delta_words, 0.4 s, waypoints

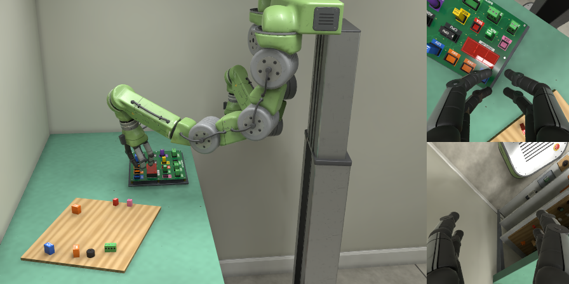R 100 762 2021, 0 100 0, -54 0 -84, 126, tips 18 -74 147, 18 74 147, -18 74 147, -18 -74 147. L -230 716 1605, 22 96 17, 61 0 -79, 20, tips 18 18 147, 18 -18 147, -18 -18 147, -18 18 146. Base. Camera 805, 1 37 93, 100 -2 0

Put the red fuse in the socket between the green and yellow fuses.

R right 0 tipaway 0 L left 58 down 10 near 126 tipaway 5 ccw 22 tipright 5 close 1t500499500i500500500m500500500r500500500 B500500500
